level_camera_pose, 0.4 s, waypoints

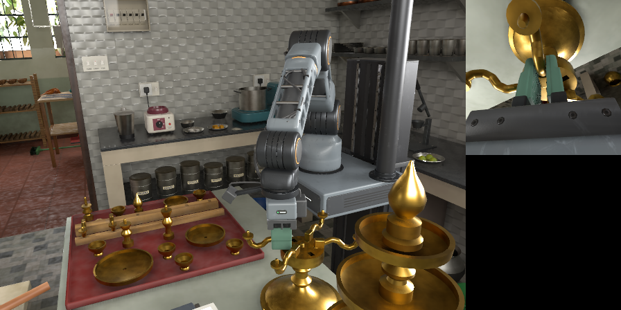R 83 383 630, 3 100 0, 8 0 100, 11. Base. Camera 528, -1 31 95, 100 3 0
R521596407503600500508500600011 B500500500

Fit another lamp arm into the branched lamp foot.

R521596407503600500508499600026
